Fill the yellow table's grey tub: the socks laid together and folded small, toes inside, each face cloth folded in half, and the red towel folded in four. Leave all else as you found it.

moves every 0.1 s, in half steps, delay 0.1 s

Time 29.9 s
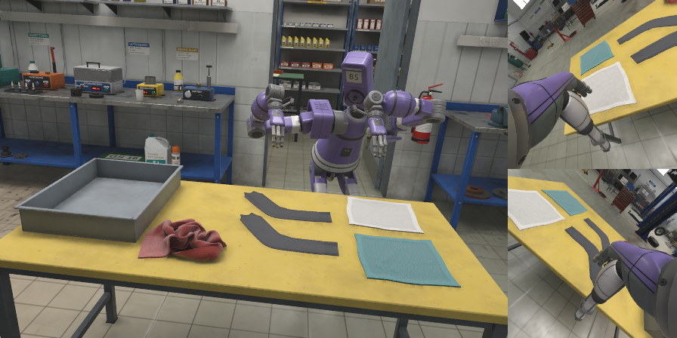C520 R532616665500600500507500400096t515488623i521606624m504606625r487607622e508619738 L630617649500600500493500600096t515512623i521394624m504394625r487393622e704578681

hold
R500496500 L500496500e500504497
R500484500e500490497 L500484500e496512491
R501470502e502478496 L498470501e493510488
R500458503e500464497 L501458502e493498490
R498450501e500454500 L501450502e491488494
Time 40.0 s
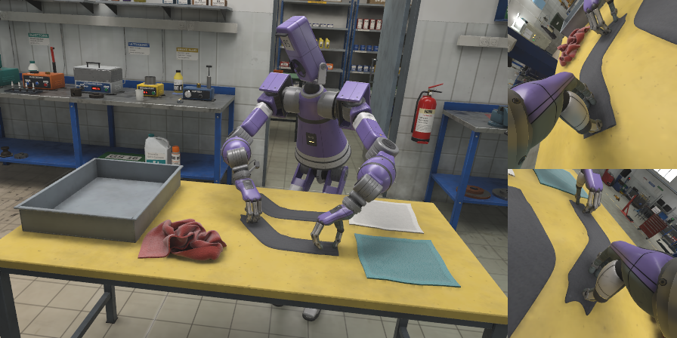C520 R505662570501600498545498411034t515523624i521571625m504571625r488572622e489617665 L565662527497598482600503501034t515478624i521429625m504429625r488428622e623605597

Lt500500501
Rt500503500i500497500m500497500r500497500 Lt500498500i500502500m500503500r500503500
R500502497t500505500i500495500m500495500r500495500 L500504500t500496500i500504500m500505500r500505500
R501502494i500495500r500495500 L497506500t500495500m500505500r500505500
R502502493t500504500i500495500m500495500r500495500 L494506499i500504500m500505500r500505500
Rt500504500i500495500m500495500r500495500 L496504501t501496500i500504500m500505500r500505500
R504502495t500504500i500495500m500495500r500495500 L496504501t501496500i500504500m500505500r500505500
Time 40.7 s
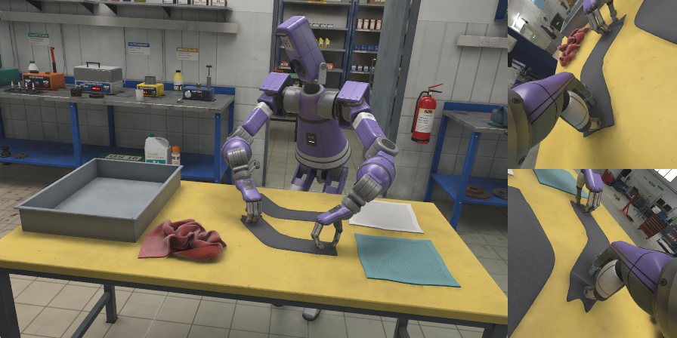C520 R505662570501600498545498411023t515527624i521565625m504565625r488565622e490617664 L564662527497598482600503501024t514473624i521433625m504435625r488435622e622605597

R504502495t500504500i500494500m500495500r500495500 L497506500t501496500i500504500m500505500r500505500
R502502493t500504500i500494500m500495500r500495500 L494506499t500496500i500504500m500505500r500505500
R501502494t500504500i500494500m500495500r500495500 Lt500496500i500504500m500505500r500505500
R501502494t500504500i500494500m500495500r500494500 L496504501t500496500i500504500m500505500r500505500
R501502494t500505500i500494500m500495500r500494500 L496504501t501495500i500504500m500505500r500505500
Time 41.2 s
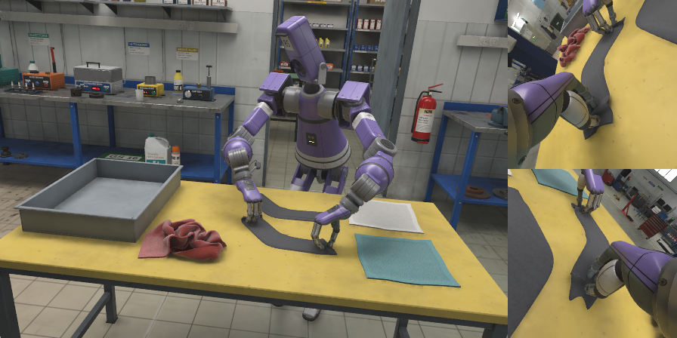C520 R506662568501600498545498411009t515533624i521557626m504557625r488557622e491616663 L563662527497598482600503501012t514468624i521439625m504443626r488442622e621605596

R501502494t500505500i500493499m500495500r500494500 L494506499t500495500i500504500m500506500r500505500
R502502496t500505500i500493499m500495500r500494500 Lt500495500i501504500m500506500r500506500
R504502495t500505500i500494499m500494500r500494500 L497504500t500495500i501504501m500506500r500506500
R504502495t500507500m500494500 L497504500t501494499i500504500m500505499r500505500
Rt501508498m500498499 L497506500t501493500i500505500
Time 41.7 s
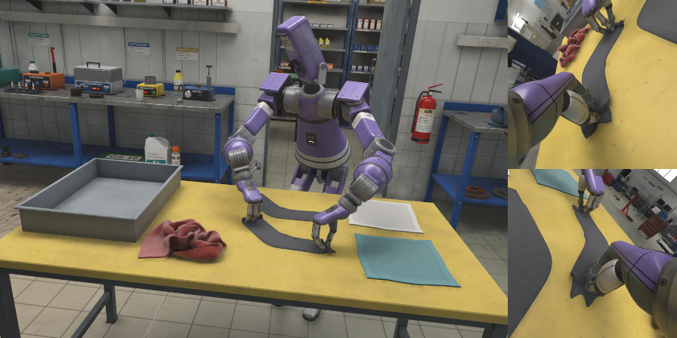C520 R506662567501600498545498411000t514536625i521550626m504550626r487548622e492615662 L561662527497598482600503501000t514463625i521446626m504450626r488451622e620605596

R500500497t502521493i498490496m501494497 L500502500i500506499
R500484500t504531487i498484493m501491495 L501484502500500497500t501497499e512486496
R503460500t505534484i498482491m501489494 L501462504t501490497m500504498
R503436500 L502438506t502479492i498511496m501507497
R504426502t505534485 L500426507t503468487i498516493m501509495
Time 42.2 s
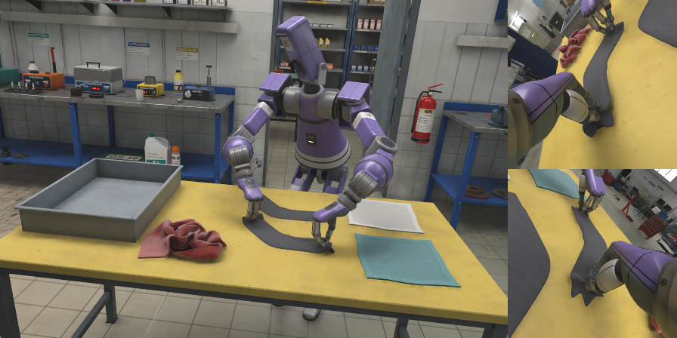C520 R507657567501600498545498411000t513537625i520548625m505549626r487547622e490613662 L561657527499598483600501501000t515463626i522448626m504452626r488453622e624601595

R502436503 L501436504t504466485i498518492m501510495
R501454502 L501452504
R500474500 L502476503
Li499519491
hold
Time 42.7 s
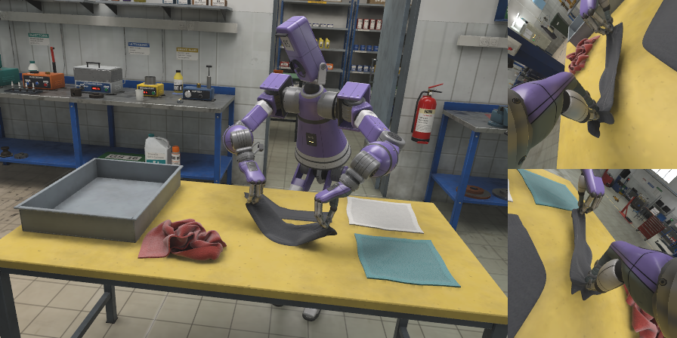C520 R507644568500600498545498411000t514538625i521547624m506550626r487547622e488610661 L562644529499598483600501501000t514461625i521447626m502453626r488453622e627597595

L497500500
hold
hold
hold
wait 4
R492490523500498500500e476500518 L494490525500498500500
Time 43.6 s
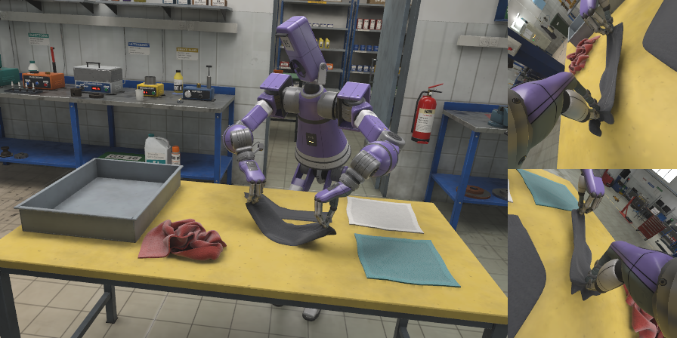C520 R507644568501600498545498411000t514538625i521547624m506550626r487547622e488610661 L562644529499598483600502501000t515459625i523447626m502453626r488453622e627597595

R482480549503496500500 L485480554500496497500
R471472572504494502500 L479470581500496497500
R467466585504494502500 L475466596500494497500
R466466591504492502500 L474466602501494494500e547480512
R470472590506492501500 L479472601501494494500
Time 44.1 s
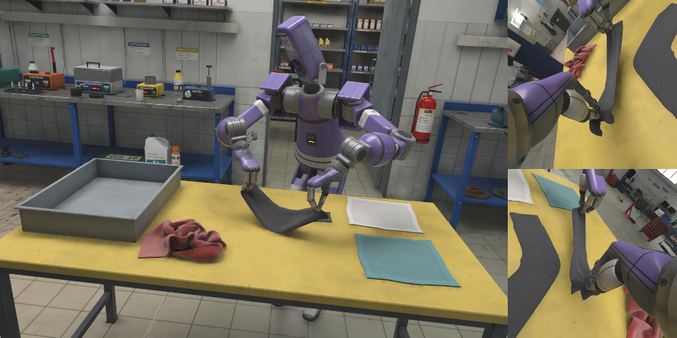C520 R500636586499600500550501413000t514538625i521547624m506550626r487547622e475612674 L556636550503598482600498506000t515459625i523447626m502453626r488453622e640595598

R483492590508494504500 L492492596502496493500
R496514588511496504500 L507514590503498490500
R514538575511498504500 L523538573502498489500
R524554565512500506500 L532554559503500488500
R529560558512500506500 L533560550503500488500
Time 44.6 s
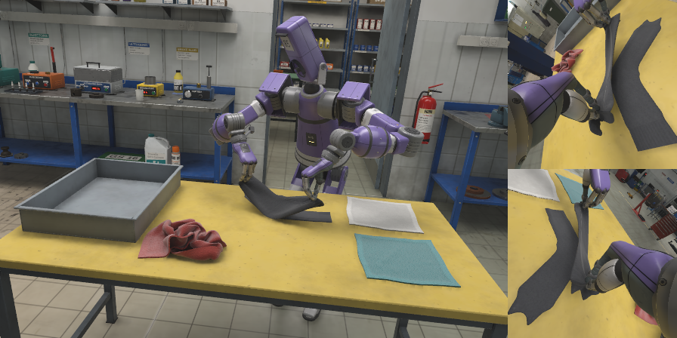C520 R500642608494599508552510415000t514538625i521547624m506550626r488547622e468617689 L560642571512598483599489508000t515459625i523447626m502453626r488453622e648594602

R529558551512500506500 L529558546502500489500
R525558539508500504500 L525556539501500492500
R525554526504500502500 L518554534
R525550516503500500500 L512550529500500497500
R520542507 L507542522
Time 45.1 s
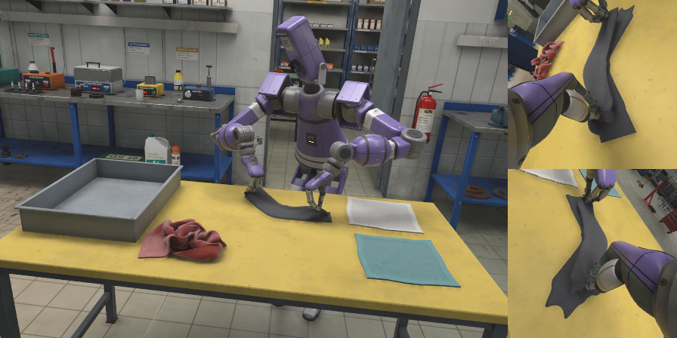C520 R508657618491599514551517416000t514538625i521547624m506550626r488547622e470624696 L566657582518597484598483508000t515459625i523447626m502453626r488453622e653597606

R512526503 L503524510
hold
L500502500
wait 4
Rt505529487i498487494m499492495r500502500 Lt503471487i497517493m502507496r500499500
R500498500t503511495i500503500m499505499r500508500 L500498500t501487494i498505497m501497499r499492501
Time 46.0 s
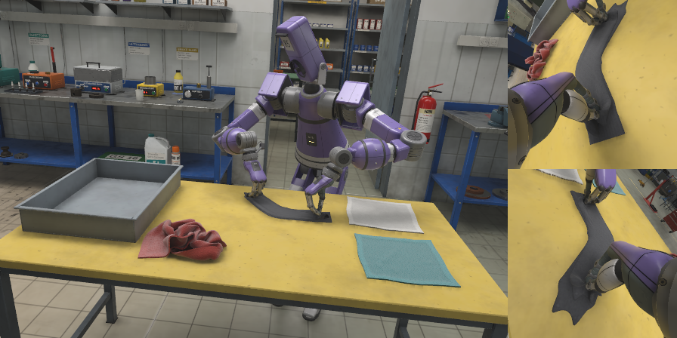C520 R509660618491599515551517416000t514538625i521547624m506550626r488547622e471625697 L566660583519597484598483508000t515459625i523447626m502453626r488453622e653599606

Rt501488499i500521502m498523501r499525501 Lt500508499i498490500m501484500r499481501
R499496498t501476500i500528502m499527501r499527500 L502498499t499518499i495486499m501482500r500483500
Rt501472500i499528499m499520499r501519500 L502498499t500521500i497483499m501481499r501486500
R500494500t500484500i499515499m500510498r501511499 L499492498t500513501i498489500m501489500r501493499
R501472502t500495500m500503499 L499470498t500504500i499495500m501496500r500496499e502482496
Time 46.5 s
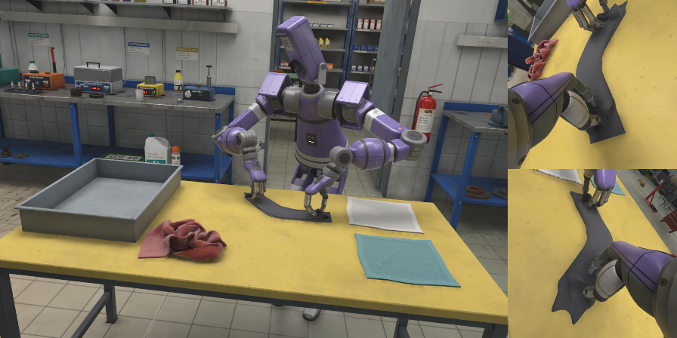C520 R509659618491599515551517416044t515517624i521576626m504576626r487575622e471625696 L566659583519597484598483508027t515474624i521432625m503432625r487433622e653598606

R500446500 L499446498
R504442495500498500500 L502442489501492502500t500499500i500501500
R506450488499496498500 L502448479501482504500
R508466487498494497500 L501464474501474504500
R506480488498492497500 L500478477499468506500
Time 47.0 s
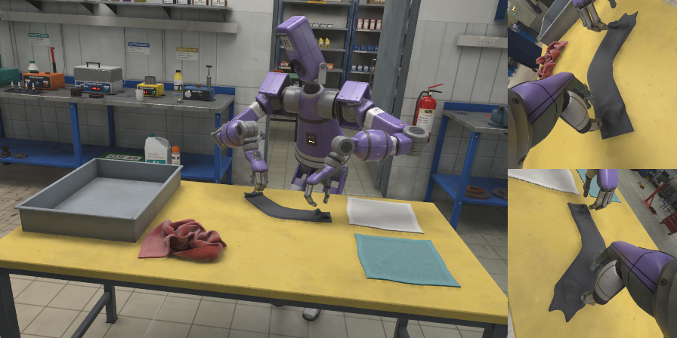C520 R510647617491599513553516417049t515515625i521579625m504579625r488579622e470620691 L566647580518597486597485517030t515476624i521431625m504431625r487430621e654593605

R506488488496492498500 L501486474500462507500
R508488487496492498500 L503486470499462508500
R509488486498492497500 L503486470499464508500
R509488486498492497500 L503486470500464507500
R506488485495492496500 L502486469499462506500
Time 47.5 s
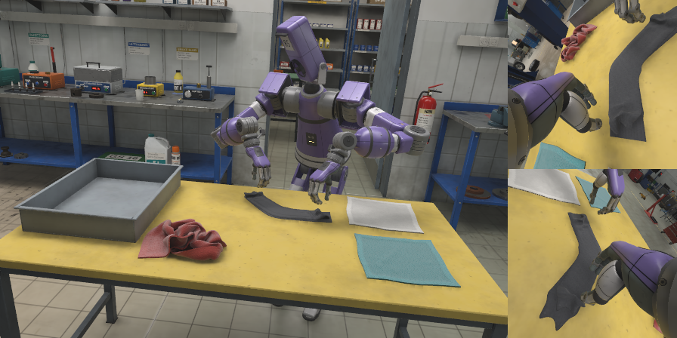C520 R512643613493599510560512421049t515515625i521579625m504579625r488579622e471619688 L567642573515599491587491548030t515476624i521431625m504431625r487430621e654593605

R508488484495492496500 L502486469498464507500
R509488486498492497500 L503486470499464508500
R509488486498490497500 L503486470500464507500
R508488484496490498500 L502486469500462507500
R508488484496492498500 L502484469498464507500e486498491
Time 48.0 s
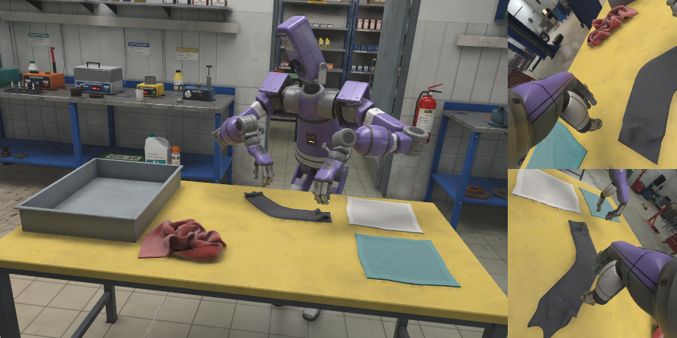C520 R514640609495600506567508426049t515515625i521579625m504579625r488579622e472618684 L567639565510599496566496575030t515476624i521431625m504431625r487430621e651594604

R508488484495492496500 L503484470498464507500e486496491
R509488486496492495500 L503486470500464507500
R509488486498492497500 L503488470500464507500
R508488484496492498500 L502486469499462506500
R506488485496492498500 L503484470499464506500
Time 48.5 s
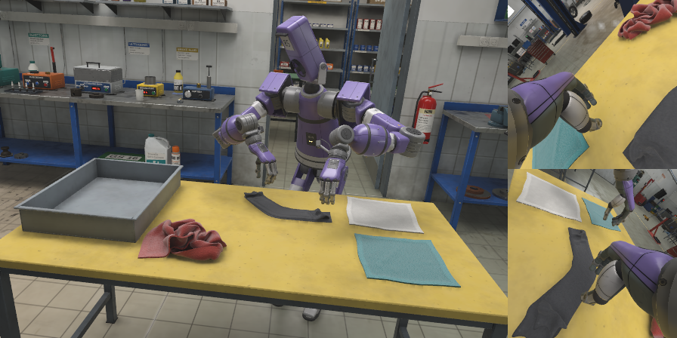C520 R517637604498600503572503431049t515515625i521579625m504579625r488579622e474617680 L568635557504600498536500593030t515476624i521431625m504431625r487430621e646595601

R508488487498492497500 L502486473499466506500
R507490490498494497500 L500490477499472506500
R504494492498496497500 L501492482498480504500
R502496496 L501496492500490503500
L500498497500496500500
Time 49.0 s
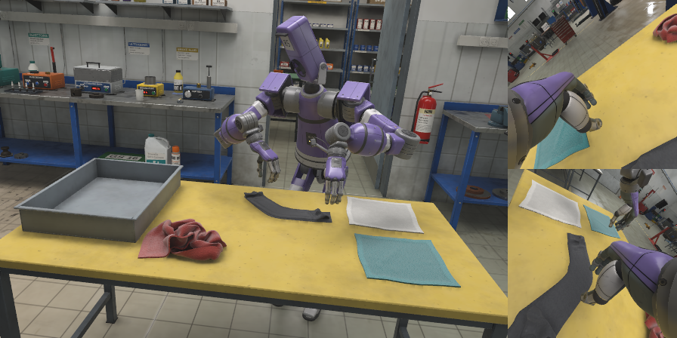C520 R518634601500600500576500435049t515515625i521579625m504579625r488579622e475616678 L568632550500600498511502599030t515476624i521431625m504431625r487430621e642596600

hold
hold
R508528491
R517556482
R524576479
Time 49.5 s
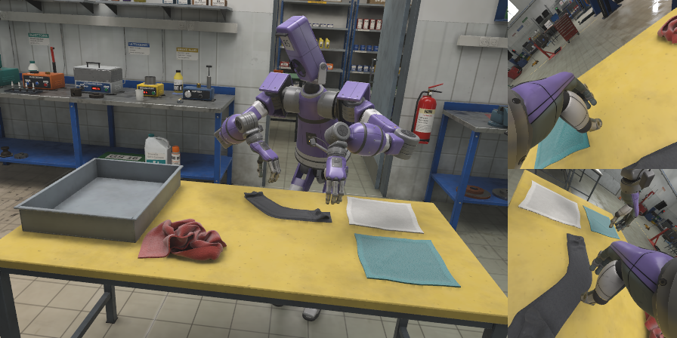C520 R520638600500600500576500435049t515515625i521579625m504579625r488579622e477618677 L568631550500600498510502599030t515476624i521431625m504431625r487430621e642596599

R523584478498502501500
R518580484
R511570492
R505554496
R502546499
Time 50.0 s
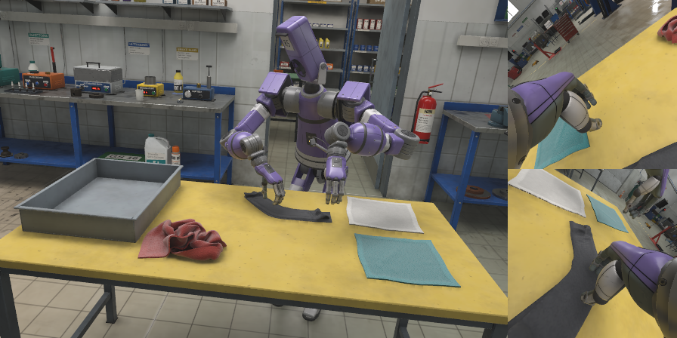C520 R524658596500600500575500434049t515515625i521579625m504579625r488579622e483626679 L568632550500600498510502599030t515476624i521431625m504431625r487430621e642596599

R500526500
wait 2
Rt500501500
Rt500503499i501500500r500499500
Rt500507500i500495500m500495500r500495500
Rt500506500
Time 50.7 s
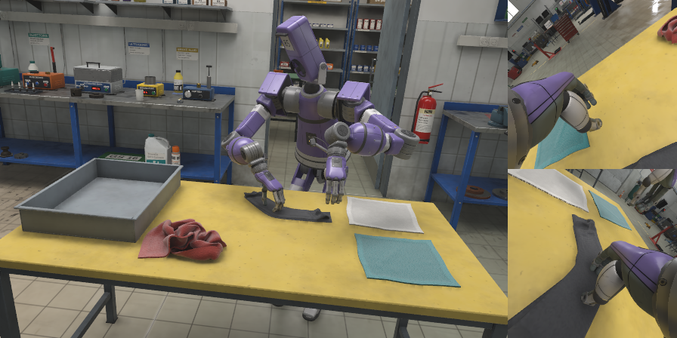C520 R524662596500600499575499434048t515516624i521578625m504578625r488578622e483627679 L568632550500600498510502599030t515476624i521431625m504431625r487430621e642596599

Ri500495500r500495500
Rt500504500i500495500m500496500r500495500
Rt500504500i500495500m500496500r500495500
Rt500504500i500495500m500496500r500495500
Rt500505500i500495500m500496500r500494500
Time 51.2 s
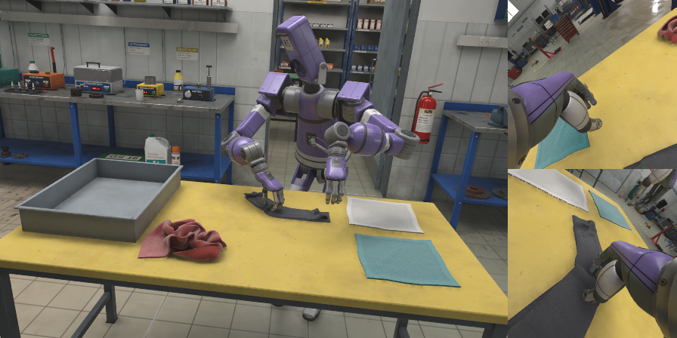C520 R524662596500600499575499434035t515521625i521571625m504570625r488570622e483627679 L568632550500600498510502599030t515476624i521431625m504431625r487430621e642596599

Rt500505500i500495500m500496501r500494500
Rt500505500i500495500m500496501r500494500
Rt500506500i500495500m500496500r500494500
Rt501506500i500495500m500495500r500494500
Rt501506500i500494500m500495500r500494500
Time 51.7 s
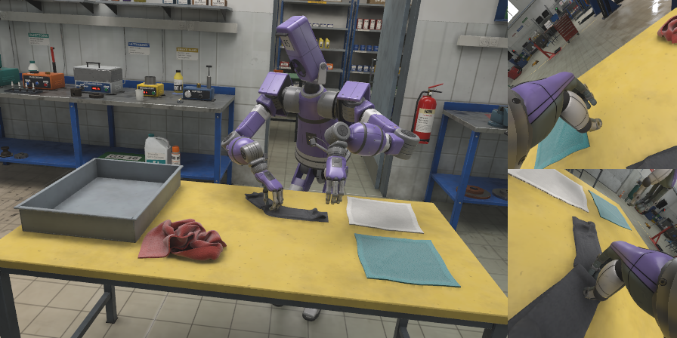C520 R524662596500600499575499434022t514527625i521564626m504564625r488561622e483627679 L568632550500600498510502599030t515476624i521431625m504431625r487430621e642596599

Rt500506500i500494500m500495500r500494500
Rt500506500i500494500m500495500r500494500
Rt500507500i500494500m500495500r500494500
Rt500507499i500493499m500495500r500494499
Rt500508499i500493499m500495500r500494499
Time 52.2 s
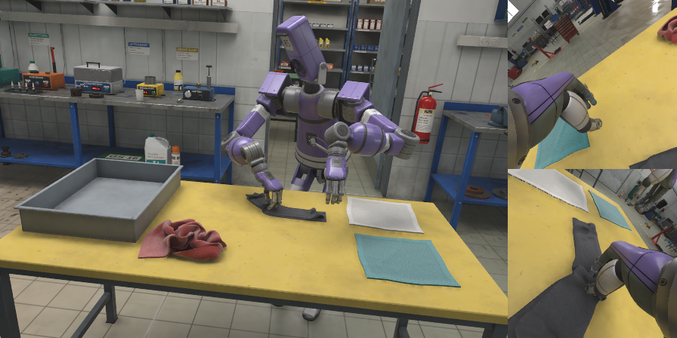C520 R524662596500600499575499434008t515534625i521556626m504556625r488551622e483627679 L568632550500600498510502599030t515476624i521431625m504431625r487430621e642596599

Rt501508499i500493499m500495500
Rt501503499i500493499m500494500r500498500
Ri500493498m500494499
Rt501507499i500496499m500497499
Rt502525492i498487495m500495496
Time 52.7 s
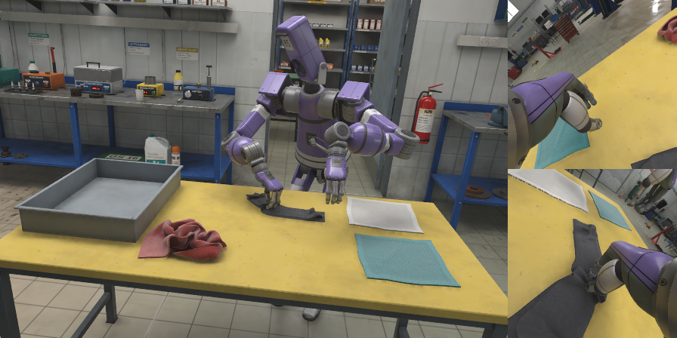C520 R525662596500600499576499434004t515533626i522551626m504551626r487547622e484627679 L568632550500600498510502599030t515476624i521431625m504431625r487430621e642596599

Rt505540482i497479490m501490494
Rt507549472i497472485m501486492
R498492501
R498472501
R500444500
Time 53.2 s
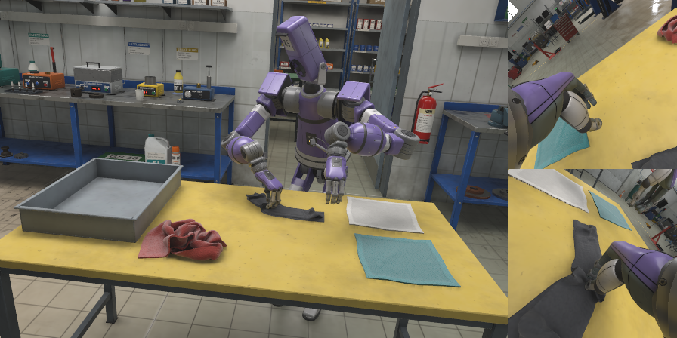C520 R524659596500600499575500434001t515536625i521552626m508552626r487547622e483626679 L568632550500600499510501599030t515476624i521431625m504431625r487430621e642596599

R500424500e483466480
R500412500
R500414500
R500426500
R500444500
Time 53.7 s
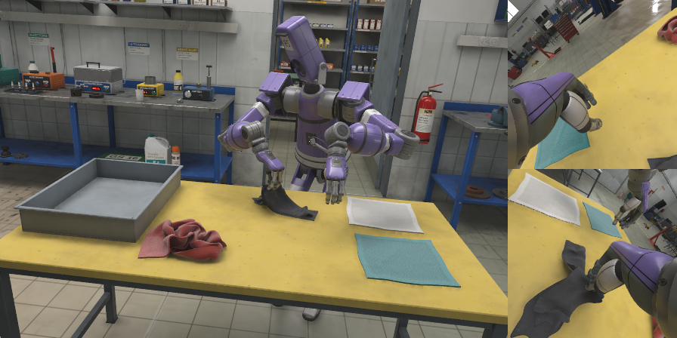C520 R524638596500600499575500434001t515536625i521552626m508552626r487547622e479617674 L568632550500600498510502599030t515476624i521431625m504431625r487430621e642596599

R500466500
R500484500
R500498500
hold
hold
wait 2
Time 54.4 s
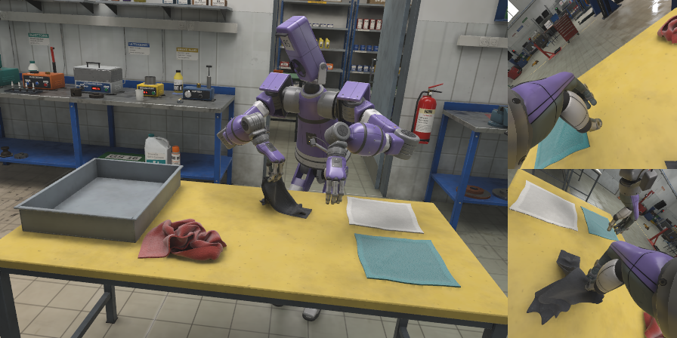C520 R524634596500600499575500434001t515536625i521552626m508552626r487547622e479615672 L568632550500600498510501599030t515476624i521431625m504431625r487430621e642596599

R490474503
R479444506
R469418508
R464406512
R457404513
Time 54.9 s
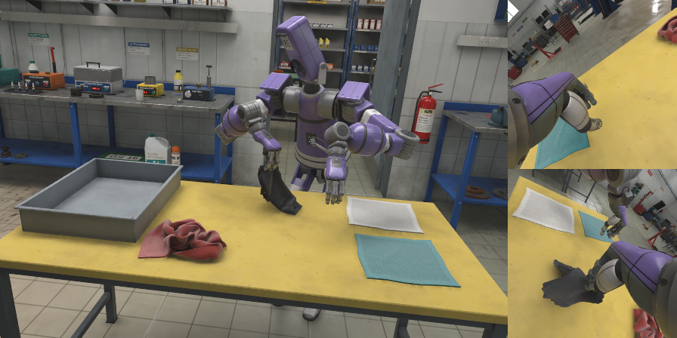C520 R518618598500600499575499434001t515536625i521552626m508552626r487547622e475607671 L568632550500600498511501599030t515476624i521431625m504431625r487430621e642596599

R449406516
R440412517501506502500
R433422521500512503500
R425432524496522505500
R419440526494532509500
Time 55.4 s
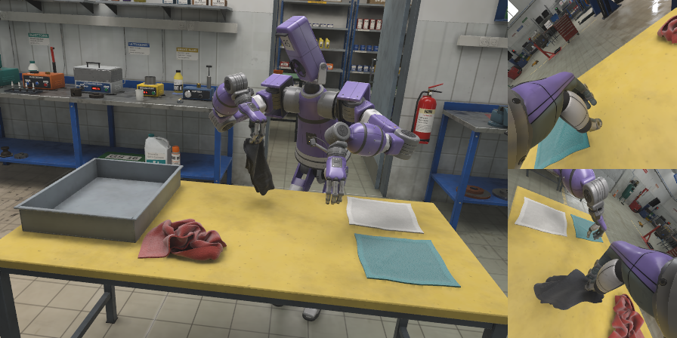C520 R501595603498600498569500428001t515536625i521551626m508552626r487547622e468594673 L568632550500600499511501599030t515476624i521431625m504431625r487430621e642596599

R415448527493536510500
R409452529493534510500
R404458529494534509500t507547472
R402462529494534509500
R400470530496534511500
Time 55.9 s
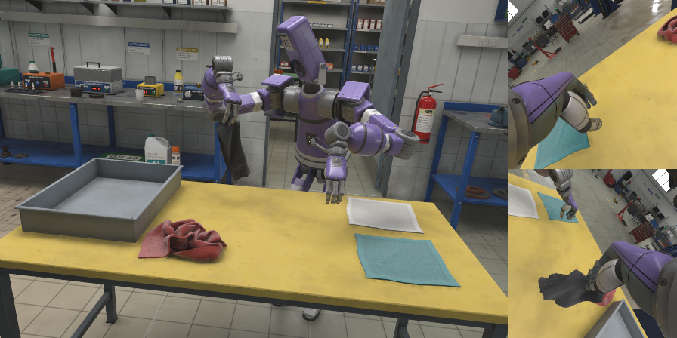C520 R476583611488599494542500409001t515536625i521551626m508553626r487547622e459586685 L568632550500600499511501599030t515476624i521431625m504431625r487430621e642596599

R400476530497532510500
R396480531498532507500
R394486530499532506500
R396492531499530506500
R396496531499530506500
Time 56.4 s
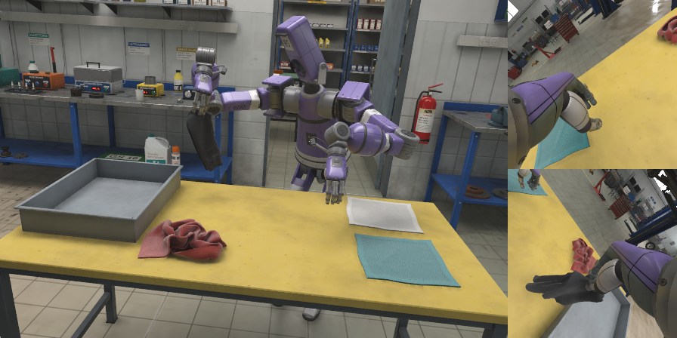C520 R448578619480598498513500401000t514536625i521551626m508553626r487547622e454582695 L568632550500600498511501599030t515476624i521431625m504431625r487430621e642596599

R394498530500528507500e490486533
R393500531500528507500e490482527
R397500530499528506500e494486522
R402502529499528506500
R417500523499524506500
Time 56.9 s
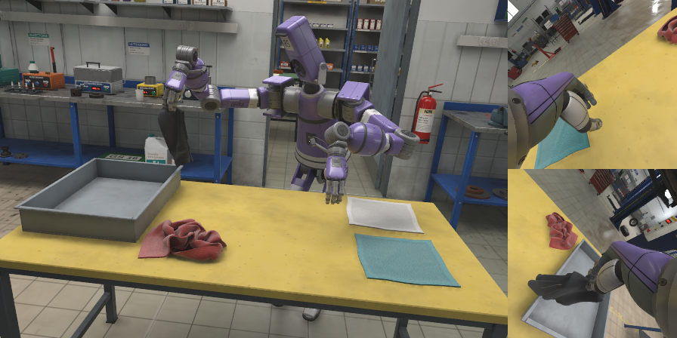C520 R419578628476597503487500401000t513536625i521551626m508553626r487547622e452578701 L568631550500600498511502599030t515476624i521431625m504431625r487430621e642596599

R439500516501516504500
R467500510500510503500
hold
hold
hold
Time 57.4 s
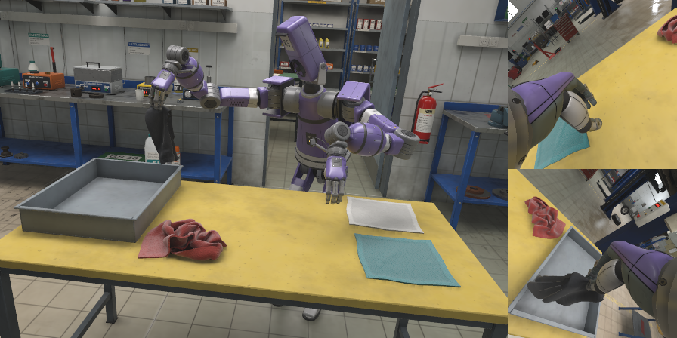C520 R411578630475597505479500402000t513537625i521551626m508553626r487547622e452577702 L568632550500600498510501599030t515476624i521431625m504431625r487430621e642596599

hold
hold
hold
hold
hold
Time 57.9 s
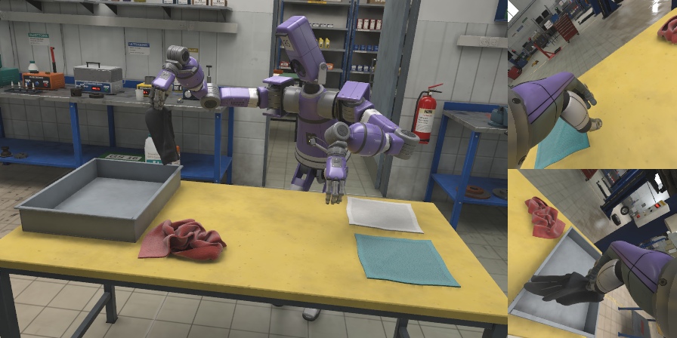C520 R411578630475597505479500402000t513537625i521551626m508553626r487547622e452577702 L568632550500600498510501599030t515476624i521431625m504431625r487430621e642596599

hold
hold
hold
hold
R501526504
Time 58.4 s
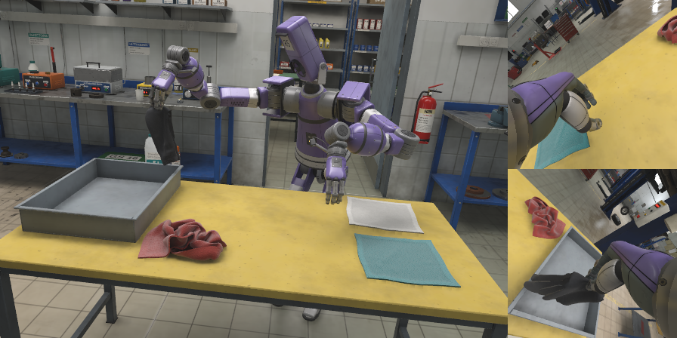C520 R411578630475597505479500402000t513537625i521551626m508553626r487547622e452577702 L568632550500600498510501599030t515476624i521431625m504431625r487430621e642596599

R504556509
R505584516
R506596518
R506600511
R502594499
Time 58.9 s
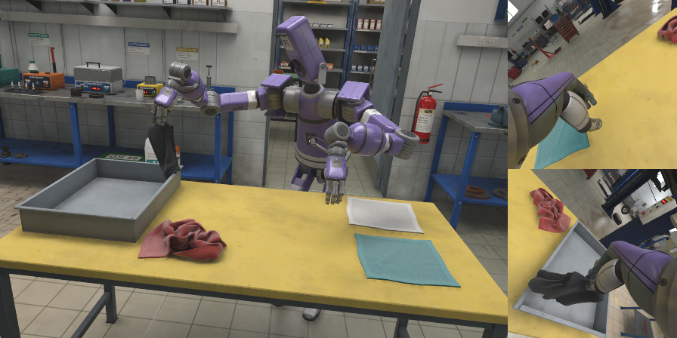C520 R412599633474597505479499402000t513537625i521551626m508553626r487547622e452590713 L568632550500600498511501599030t515476624i521431625m504431625r487430621e642596599

R495584474497500500500
R488570451496500501500e508526484
R489558438493500500500
R487556432491500502500
R485556434490500500500
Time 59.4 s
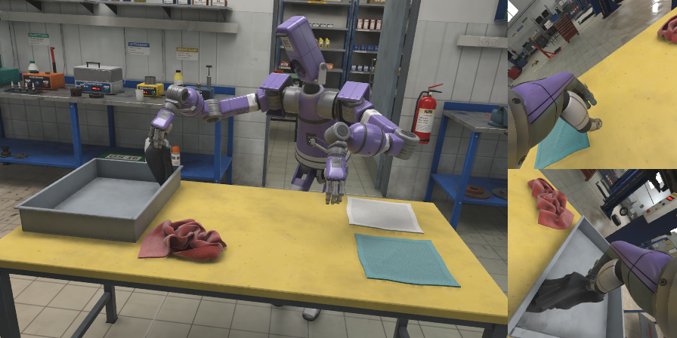C520 R410618621474597500479495402000t513537625i521551626m508553626r487547622e454598707 L568632550500600498510502599030t515476624i521431625m504431625r487430621e642596599

R485556436488500497500
R486558435486498495500
R485558441485500496500
R491554464484506495500
R498548497481514492500
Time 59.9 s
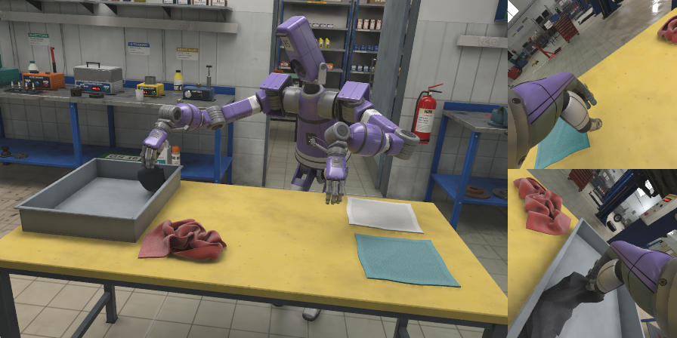C520 R406634605478597489477484404000t513537625i521551626m508553626r487547622e459603696 L568632550500600498510501599030t515476624i521431625m504431625r487430621e642596599

R504534532481520492500
R509526556484522492500
R512522559488520491500
R513526553491518492500
R511532547495516494500m497484491
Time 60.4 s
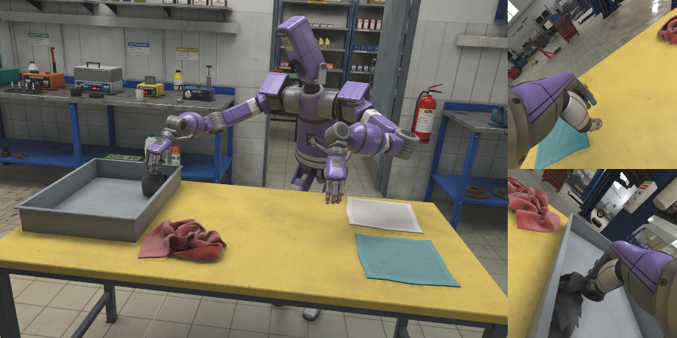C520 R409641617483596480459474413000t513537625i521551626m508553626r487547622e459612714 L568632550500600499511501599030t515476624i521431625m504431625r487430621e642596599

R509536541496512495500
R507538540496510495500
R508538537498510494500t510547473i496472485m502483491
R507536535498512494500e505504536
R506530531499510496500
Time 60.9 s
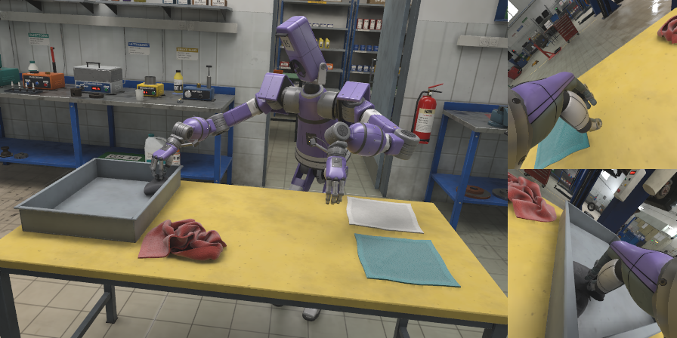C520 R411651628485596478448474419000t511537625i522550625m502553627r487547622e461615726 L568632550500600499510501599030t515476624i521431625m504431625r487430621e642596599

R504520519t510548473i496473485
R500508507500502500500
Rm503482491
Rt511548472
hold
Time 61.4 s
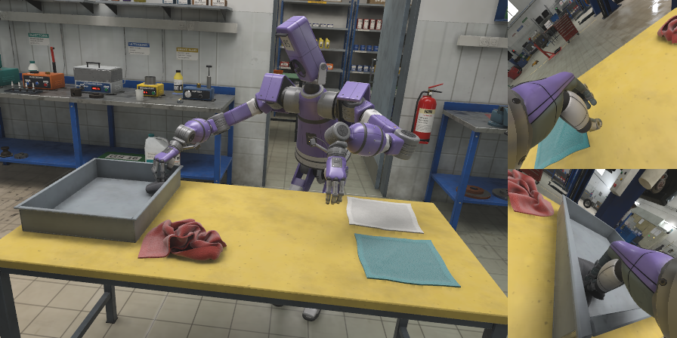C520 R412654630485597478446474420000t511537625i522549625m505554627r487547622e461616729 L568632550500600499510501599030t515476624i521431625m504431625r487430621e642596599

Rm501482490
hold
hold
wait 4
R500498500t509539480i497480490m502488493r500504501 L500498500
Rt506514494i499501499m502502497r500512501
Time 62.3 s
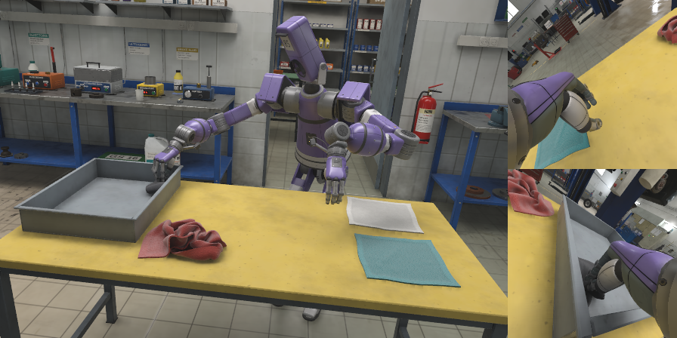C520 R412654630485597479446474420000t511537625i521549625m502553627r487547622e461616729 L568632550500600498510501599030t515476624i521431625m504431625r487430621e642596599

R499498498t505492499i500516500m501514499r499521500 L500496500
R499498498t505486500i499519500m501514499r500517499
R500498500t504482500i499518499m501513499r500511499 L500498500
R500496500t501490500i500509499m501506499r501505500 L500498500
R500492500t500498500i500502500m501501500
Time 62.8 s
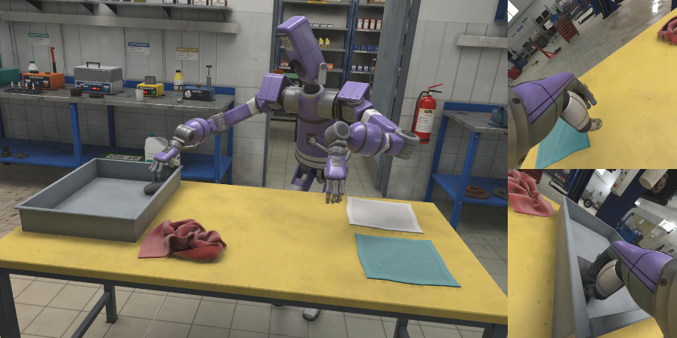C520 R412653630485597479446474420031t516524624i521570625m504570625r487568621e461615729 L568631550500600498510501599030t515476624i521431625m504431625r487430621e642596599

R501470502t499501500i500498500r500501500
R500442503m500499500 L500502500
R502416503i500499500
R511402502 L500504500
R537406489502500499500 L500502500500504500500
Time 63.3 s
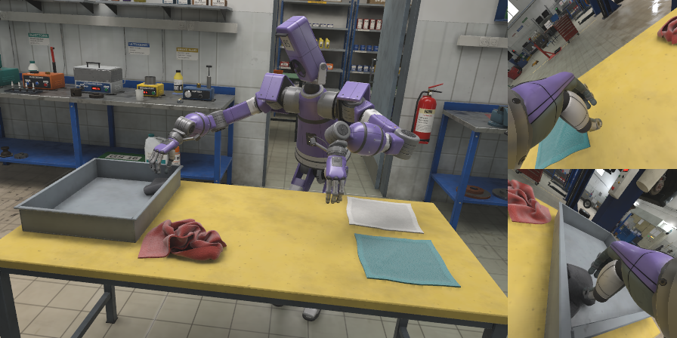C520 R412639631485597478446474420030t515524624i521569625m504569625r487570621e458610730 L568631550500600498511502599030t515476624i521431625m504431625r487430621e642596599

R563430477503502498500 L500500497500510500500
R586460465505504496500 L502496496500514500500
R596486458505504496500 L502494496498516501500
R602498456505502494500 L500494497498516501500
R605498456505502494500 L498494497500518500500
